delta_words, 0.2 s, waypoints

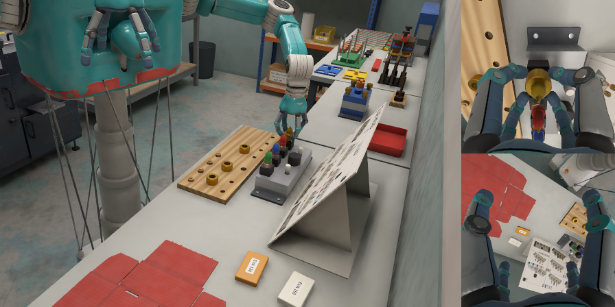R -182 193 676, 0 100 0, 68 0 73, 126, tips 0 -73 123, 72 0 123, 0 72 123, -72 0 123. L 218 530 1070, 0 100 0, 95 0 31, 39, tips 0 26 123, 26 0 124, 0 -26 123, -26 0 124. Base. Camera 1434, 3 50 87, 100 -6 0

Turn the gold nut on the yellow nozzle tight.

R right 0 L near 1 ccw 31 close 8t500496500i494500500m500504500r505500500 B500500500
